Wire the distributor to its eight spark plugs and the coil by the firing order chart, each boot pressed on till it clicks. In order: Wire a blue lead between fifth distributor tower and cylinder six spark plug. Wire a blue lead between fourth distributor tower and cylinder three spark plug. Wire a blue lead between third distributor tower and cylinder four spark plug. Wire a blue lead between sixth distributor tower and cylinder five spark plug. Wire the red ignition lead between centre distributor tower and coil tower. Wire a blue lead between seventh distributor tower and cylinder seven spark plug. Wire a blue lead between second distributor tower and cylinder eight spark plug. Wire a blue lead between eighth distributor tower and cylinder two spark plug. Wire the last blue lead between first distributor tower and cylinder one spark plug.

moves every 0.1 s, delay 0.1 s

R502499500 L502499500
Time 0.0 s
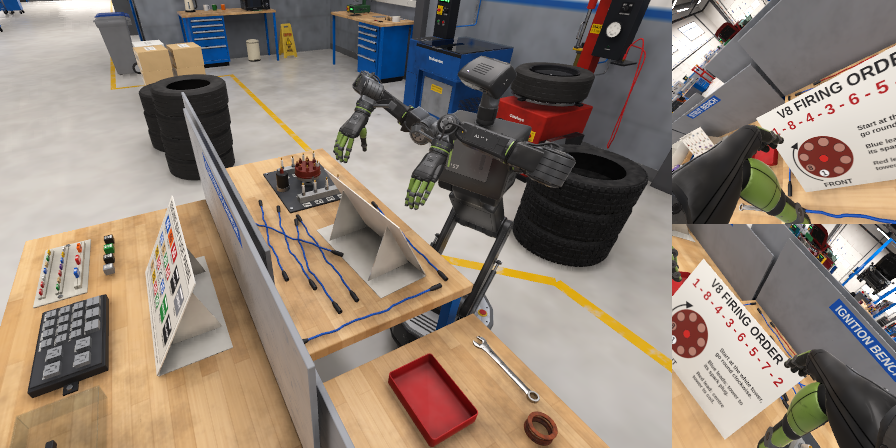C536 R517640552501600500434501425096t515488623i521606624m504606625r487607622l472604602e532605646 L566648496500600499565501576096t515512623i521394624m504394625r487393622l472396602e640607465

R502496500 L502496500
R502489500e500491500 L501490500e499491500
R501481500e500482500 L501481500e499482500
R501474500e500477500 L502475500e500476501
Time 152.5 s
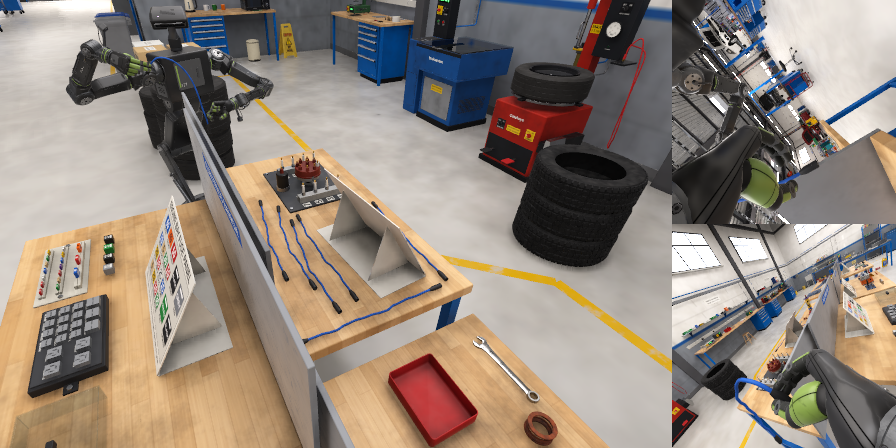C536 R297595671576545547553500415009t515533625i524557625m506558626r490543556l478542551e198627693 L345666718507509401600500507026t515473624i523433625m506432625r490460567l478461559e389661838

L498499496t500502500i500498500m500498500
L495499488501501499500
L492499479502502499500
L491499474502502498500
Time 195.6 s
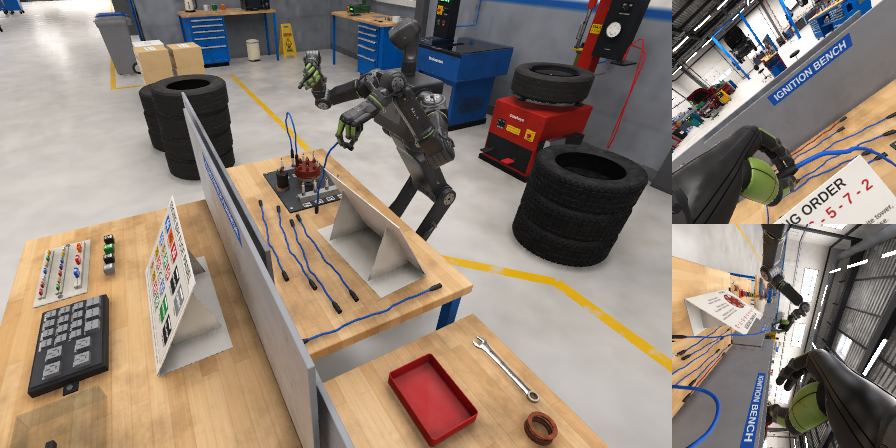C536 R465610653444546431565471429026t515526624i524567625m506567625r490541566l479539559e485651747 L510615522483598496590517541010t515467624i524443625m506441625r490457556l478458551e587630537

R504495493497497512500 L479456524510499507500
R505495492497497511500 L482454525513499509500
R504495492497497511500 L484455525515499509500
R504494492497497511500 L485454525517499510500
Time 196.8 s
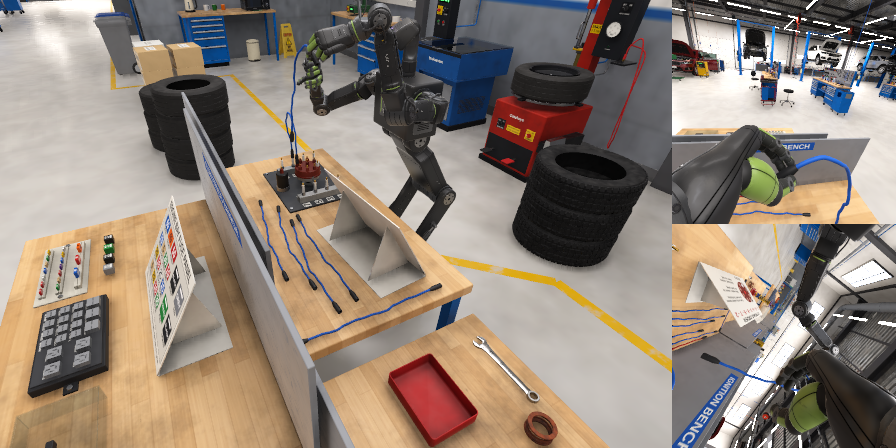C536 R466605640442512420581497441026t515526624i524567625m506567625r490541566l479539559e482655735 L485557555449569551580518557010t515467624i524443625m506441625r490457556l478458551e554600553

R495499490499500502500 L487461523515499509500
R496500492 L489467520512499508500
R497499493500499501500 L492474516510499506500
R497499495 L495481511507499504500
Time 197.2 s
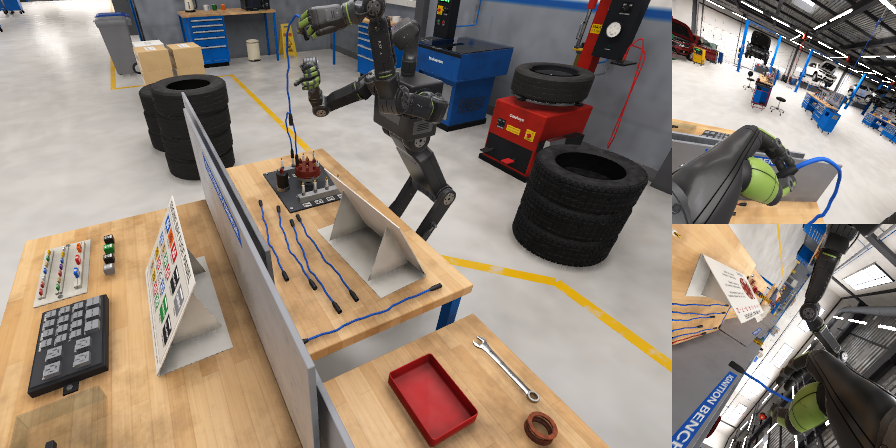C536 R464605635442509419581499441026t515526624i524567625m506567625r490541566l479539559e481655731 L478539566440548564578515561010t515467624i524443625m506441625r490457556l478458551e549593560

R498499496 L498488507505499503500
L500494503
hold
R501499500
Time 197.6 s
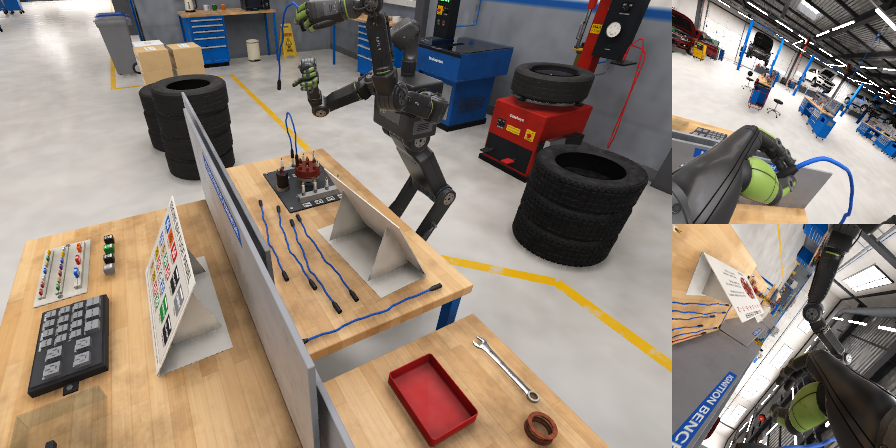C536 R462605633442509419581500442026t515526624i524567625m506567625r490541566l479539559e480655730 L476535568438542566576513563010t515467624i524443625m506441625r490457556l478458551e548591562

L502499501
hold
hold
R502499500
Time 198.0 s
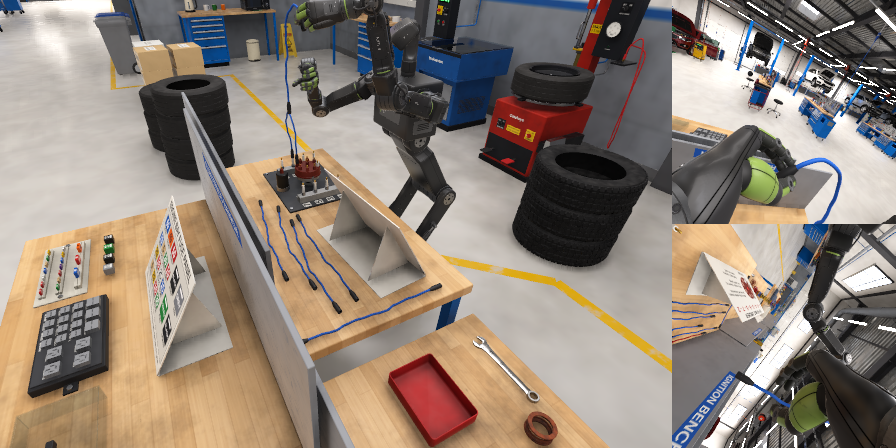C536 R462605633442509419581500442026t515526624i524567625m506567625r490541566l479539559e480655729 L476535568438542566576514563010t515467624i524443625m506441625r490457556l478458551e548591562

L502500500
R502498500
hold
L502499501
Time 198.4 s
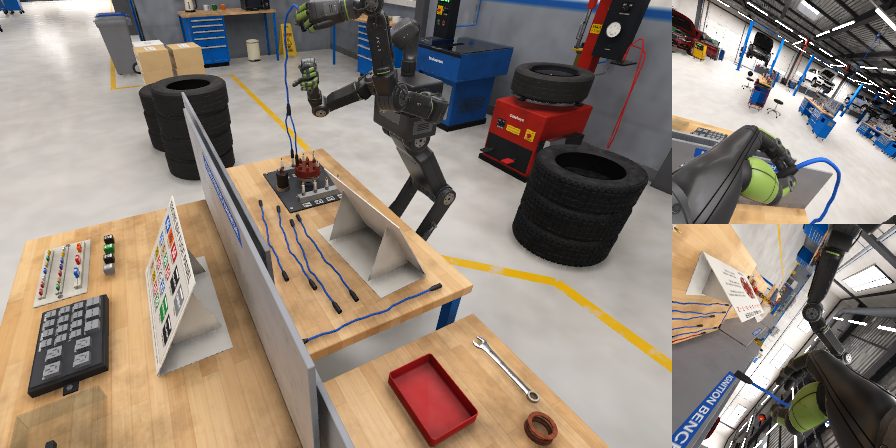C536 R463604633442509419581500442026t515526624i524567625m506567625r490541566l479539559e480655729 L476535568438542566576514563010t515467624i524443625m506441625r490457556l478458551e548591562

hold
hold
hold
hold
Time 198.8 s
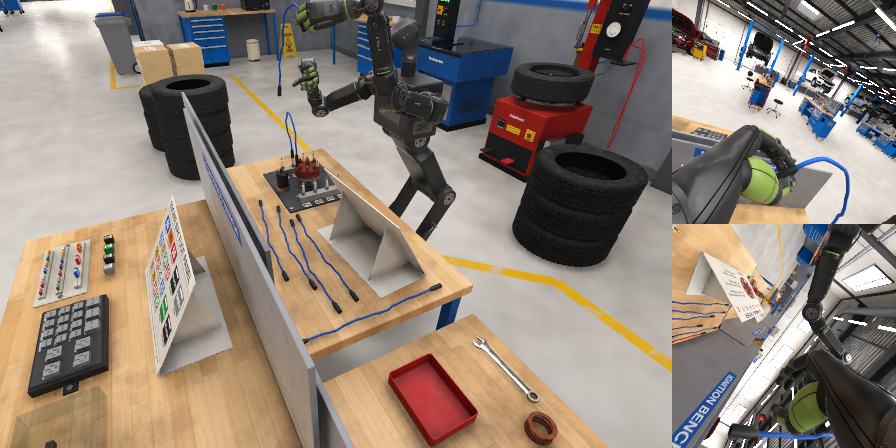C536 R463604633442509419581500442026t515526624i524567625m506567625r490541566l479539559e480655729 L476535568438542566576514563010t515467624i524443625m506441625r490457556l478458551e548591562

hold
hold
Lt503481493
hold
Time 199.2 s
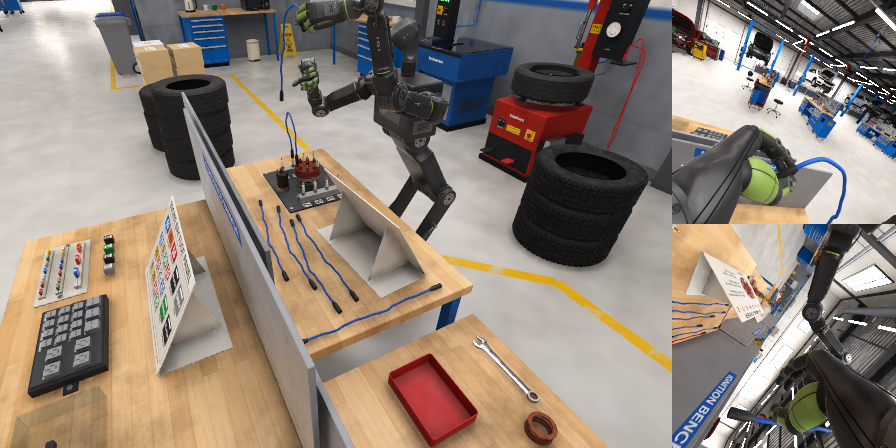C536 R463604633442509419581500442026t515526624i524567625m506567625r490541566l479539559e480655729 L476535568438542566576514563010t515467624i524443625m506441625r490457556l478458551e548591562

hold
hold
hold
hold
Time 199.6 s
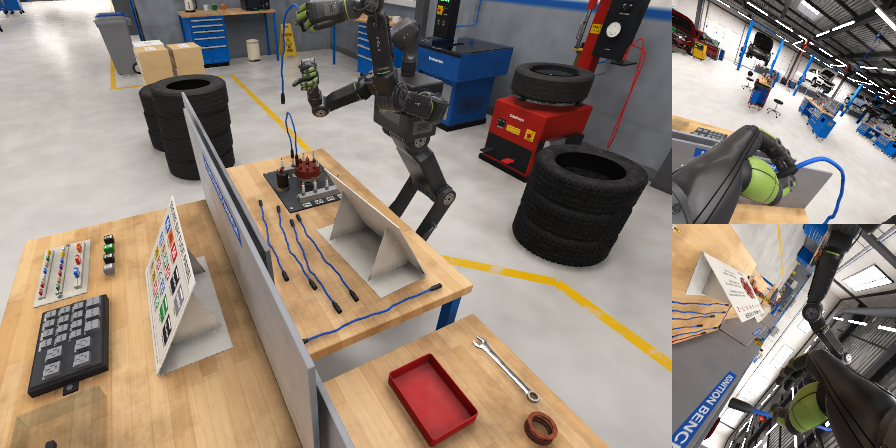C536 R463604633442509419581500442026t515526624i524567625m506567625r490541566l479539559e480655729 L476535568438542566576514563010t515467624i524443625m506441625r490457556l478458551e548591562

hold
hold
hold
hold
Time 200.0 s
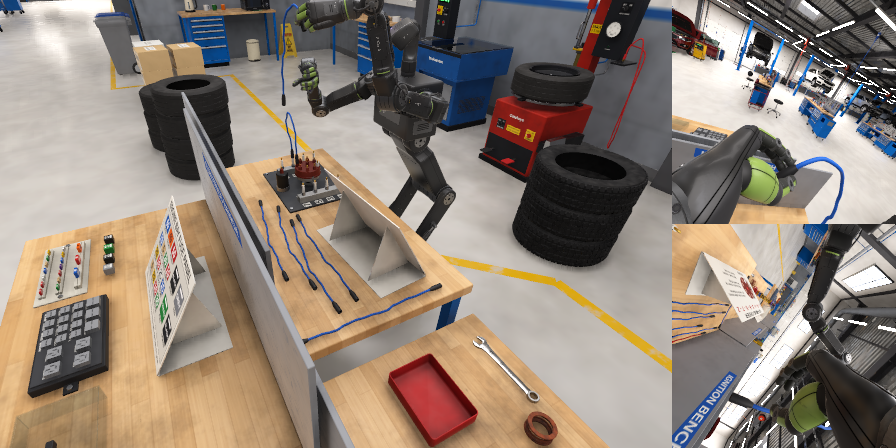C536 R463604633442509419581500442026t515526624i524567625m506567625r490541566l479539559e480655729 L476535568438542566576514563010t515467624i524443625m506441625r490457556l478458551e548591562

hold
hold
hold
hold
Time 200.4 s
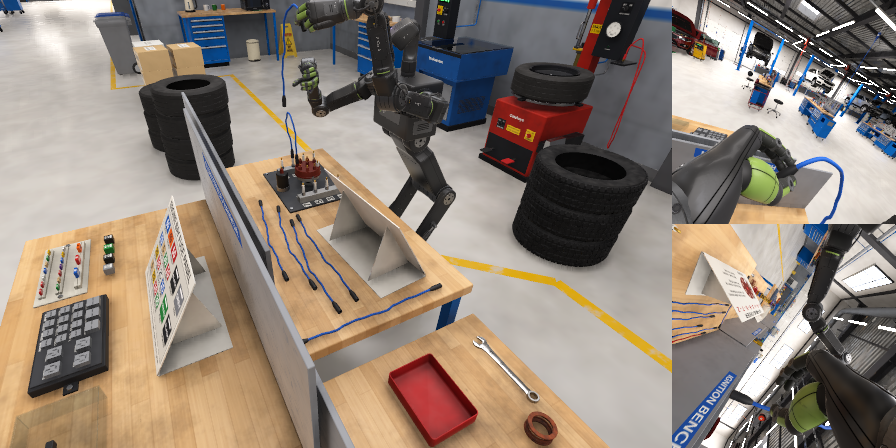C536 R463604633442509419581500442026t515526624i524567625m506567625r490541566l479539559e480655729 L476535568438542566576514563010t515467624i524443625m506441625r490457556l478458551e548591562

hold
hold
hold
hold
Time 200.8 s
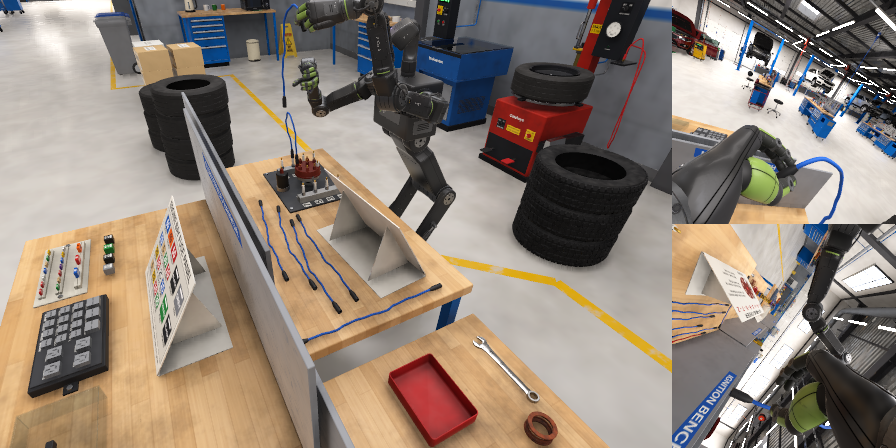C536 R463604633442509419581500442026t515526624i524567625m506567625r490541566l479539559e480655729 L476535568438542566576514563010t515467624i524443625m506441625r490457556l478458551e548591562

hold
hold
hold
hold
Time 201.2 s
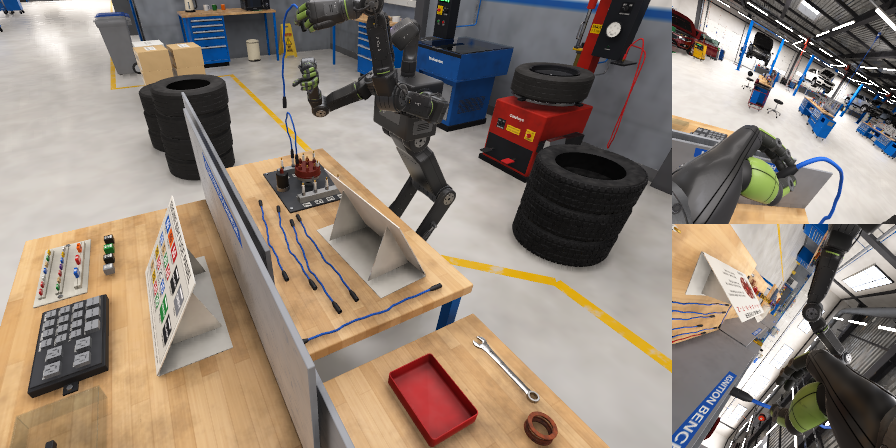C536 R463604633442509419581500442026t515526624i524567625m506567625r490541566l479539559e480655729 L476535568438542566576514563010t515467624i524443625m506441625r490457556l478458551e548591562

hold
hold
hold
hold
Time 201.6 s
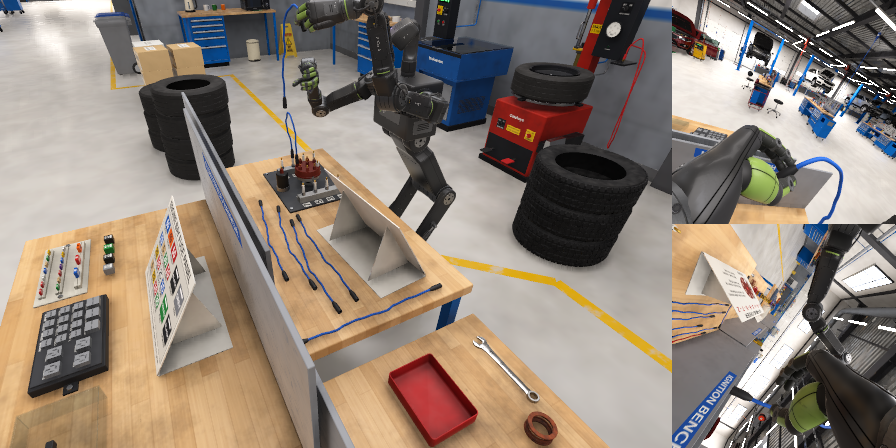C536 R463604633442509419581500442026t515526624i524567625m506567625r490541566l479539559e480655729 L476535568438542566576514563010t515467624i524443625m506441625r490457556l478458551e548591562

hold
hold
R496505492502500501500t500498500i500502500m500502500
R490510483504499502500
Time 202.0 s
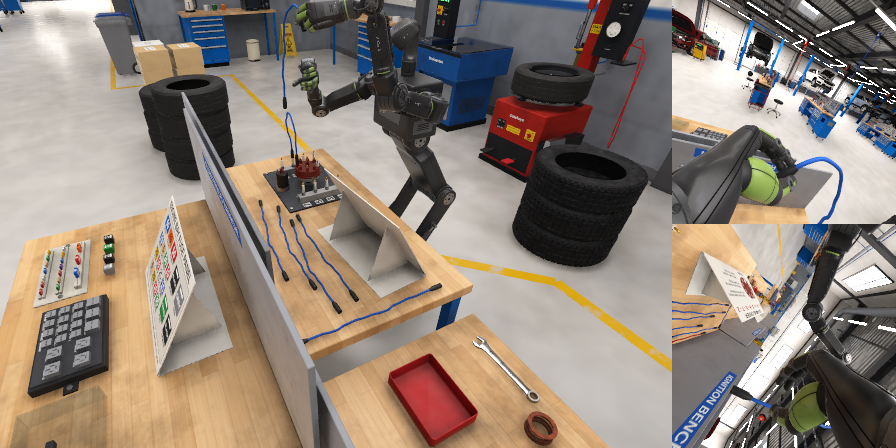C536 R462605633442509419581500442026t515526624i524568625m506567625r490541566l479539559e480655729 L476535568438542566576514563010t515467624i524443625m506441625r490457556l478458551e548591562

R486513477505498502500
R484514475505498502500
R485512476504499502500
R487508479
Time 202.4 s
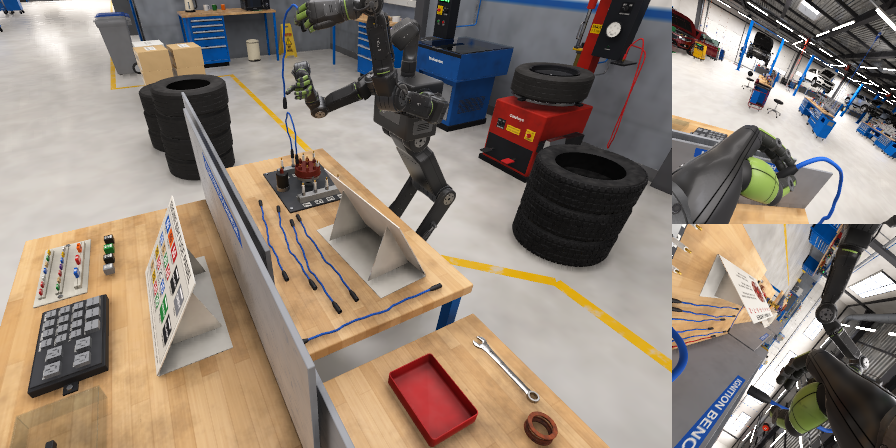C536 R457610624444512418583506444030t515524624i524569625m506569625r490541566l479539559e479654723 L476535568438542566576514563010t515467624i524443625m506441625r490457556l478458551e548591562

R489503483501500501500
R491501487
R494500491
R497500494
